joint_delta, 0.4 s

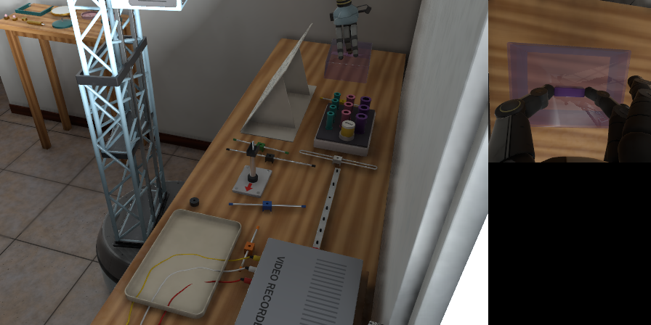R joints -51 79 -17 65 7 29 141, 738 521 105, 26 -7 -96, -15 -99 3, 54, tips 0 -40 175, 30 109 168, 0 37 177, -30 109 170. Torso joints 804. Camera 499 -1423 937, -9 79 -61, 99 11 0

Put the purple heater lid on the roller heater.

R499473498523500503493485t500515497i500487507m500478495r500500501
